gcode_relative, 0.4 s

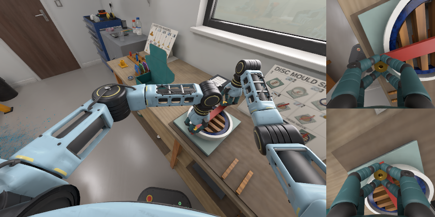R 612 -299 97, 0 0 -100, -94 -33 0, 0, tips 19 -7 130, 19 7 130, -19 7 130, -19 -6 129. L 421 -108 96, 0 0 -100, 41 -91 0, 0, tips 19 6 130, 19 -7 130, -19 -6 129, -19 8 130. Base. Camera 132 8 560, 65 8 -76, 12 -99 0

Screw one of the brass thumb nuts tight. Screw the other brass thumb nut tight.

T1 G91 G1 X0.0 Y0.0 Z0.0 A-0.4 B-0.1 C-0.4 S24.2
T1 M100 (thumb) 0.1 -7.8 0.8
T1 M100 (index) 0.0 10.3 2.3
T1 M100 (middle) 0.0 9.9 1.2
T1 M100 (ring) 0.0 -11.0 2.1
T2 G91 G1 X0.0 Y-0.2 Z0.8 A0.4 B0.0 C-0.3 S25.1
T2 M100 (thumb) -0.3 10.4 0.5
T2 M100 (index) 0.0 -10.3 1.9
T2 M100 (middle) 0.0 -11.7 1.9
T2 M100 (ring) 0.0 10.7 1.2
